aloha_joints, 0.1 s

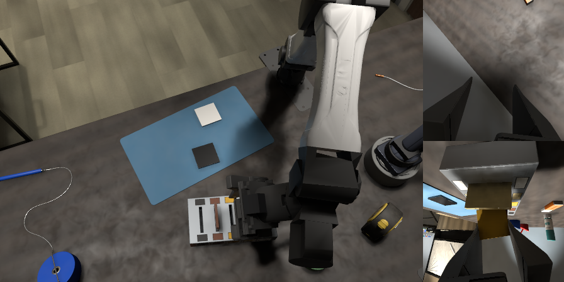R joints 55 27 87 63 138 71, 361 -43 78, 63 -40 -66, 36 91 -20, 49. L joints -17 -18 122 49 74 102, 372 302 154, 48 -14 -86, -81 -45 -38, 75. Camera 483 92 714, -21 -40 -89, -89 45 0
[-0.293, -0.309, 2.134, 0.861, 1.294, 1.779, 1.00, 0.961, 0.463, 1.525, 1.102, 2.414, 1.231, 0.65]

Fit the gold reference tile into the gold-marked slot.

[-0.293, -0.309, 2.134, 0.861, 1.294, 1.779, 1.00, 0.961, 0.470, 1.521, 1.103, 2.414, 1.230, 0.52]
